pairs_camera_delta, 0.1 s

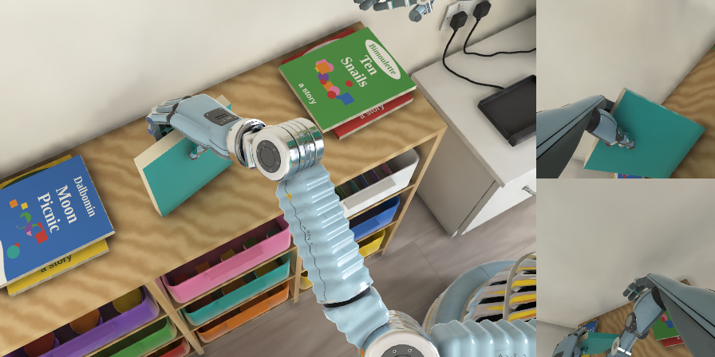R 177 -263 810, -77 64 -8, -48 -48 73, 108, tips 16 23 126, 25 155 127, 7 155 127, -11 156 122, -28 156 103. L -126 -53 869, -33 57 75, 63 72 -27, 16, tips 17 -75 127, 25 -108 127, 7 -108 127, -11 -108 122, -28 -108 106. Camera 1685, -2 -46 -89

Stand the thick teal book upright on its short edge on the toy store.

R: position x=+1 y=+0 z=+0 rotation rx=+0.0 ry=-0.1 rz=-0.1 | L: position x=-1 y=-3 z=-1 rotation rx=-1.8 ry=-0.1 rz=-0.5 grip=-15 thumb thumb_x=+1 thumb_y=-15 thumb_z=-6 index index_x=-1 index_y=+10 index_z=-2 middle middle_x=+0 middle_y=+4 middle_z=-1 ring ring_x=+0 ring_y=+3 ring_z=+0 little little_x=+0 little_y=+0 little_z=+0
